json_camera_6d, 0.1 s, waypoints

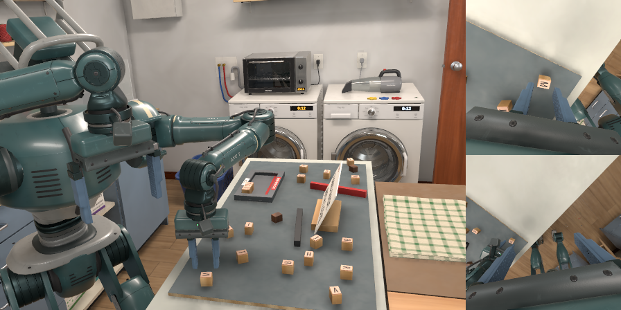R -175 74 679, 7 94 33, -76 26 -59, 110. L -60 237 946, 5 94 34, -100 3 6, 36. Base. Camera 1456, -7 -94 -33
{"right": {"position": [-0.175, 0.074, 0.679], "rotation": [0.642, 0.211, -0.737, -0.763, 0.260, -0.591], "gripper": 0.110}, "left": {"position": [-0.060, 0.237, 0.946], "rotation": [-0.045, 0.341, -0.939, -0.998, 0.035, 0.061], "gripper": 0.036}, "base": [0.000, 0.000, 0.000]}

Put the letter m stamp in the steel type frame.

{"right": {"position": [-0.175, 0.075, 0.679], "rotation": [0.642, 0.211, -0.737, -0.763, 0.260, -0.591], "gripper": 0.110}, "left": {"position": [-0.061, 0.254, 0.954], "rotation": [-0.046, 0.341, -0.939, -0.998, 0.034, 0.061], "gripper": 0.036}, "base": [0.000, 0.000, 0.000]}
